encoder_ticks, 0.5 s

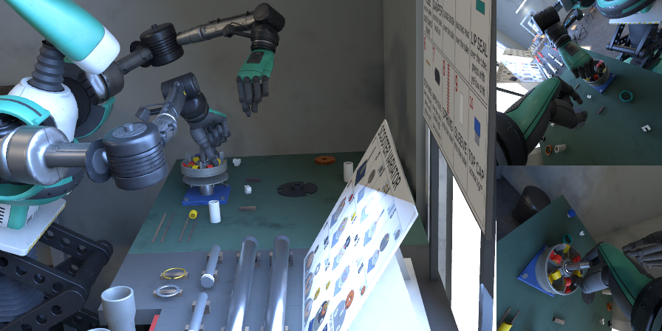R joints 113 27 -83 118 79 -59 -1, 450 101 90, 30 0 -95, 1 100 0, 2, tips 15 34 124, 16 57 125, 6 45 63, -10 42 56, -22 42 51. L joints 133 55 -99 85 138 -93 -75, 529 214 173, 0 0 -100, 34 94 0, 7, tips 15 -31 124, 16 -63 125, 6 -43 74, -10 -41 66, -21 -39 60. Torso joints 94. Base. Camera 688 -1533 626, -10 94 -32, 99 8 -7
3332,2360,1099,3385,2947,1379,2036,2,15,34,124,16,57,125,6,45,63,-10,42,56,-22,42,51,3560,2670,926,3010,3621,989,1190,7,15,-31,124,16,-63,125,6,-43,74,-10,-41,66,-21,-39,60,94,0,0,2048

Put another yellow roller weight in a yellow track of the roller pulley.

3332,2360,1098,3385,2948,1378,2035,8,15,30,124,15,61,125,6,45,63,-10,42,56,-21,41,51,3560,2669,926,3009,3622,989,1190,7,15,-31,124,15,-63,125,6,-43,74,-10,-41,65,-21,-39,60,94,0,0,2048
